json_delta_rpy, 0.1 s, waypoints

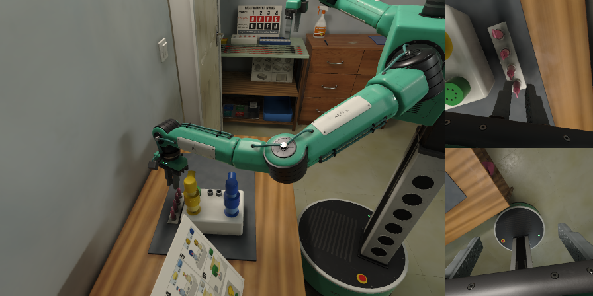R 494 -80 475, 0 0 -100, 0 -100 0, 110. L 671 573 103, 1 9 -100, 100 -7 0, 19. Base. Camera 197 1049 764, 39 -68 -62, -88 -48 -2

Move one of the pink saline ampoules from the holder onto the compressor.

{"right": {"position": {"x": -0.1, "y": -0.2, "z": 0.0}, "rotation": {"roll": 0.1, "pitch": -0.1, "yaw": 0.0}}, "left": {"position": {"x": -3.9, "y": 5.4, "z": -1.9}, "rotation": {"roll": 2.1, "pitch": -0.1, "yaw": 7.9}}, "base": {"forward": 0.2, "left": -0.1, "turn_left": -0.1}}
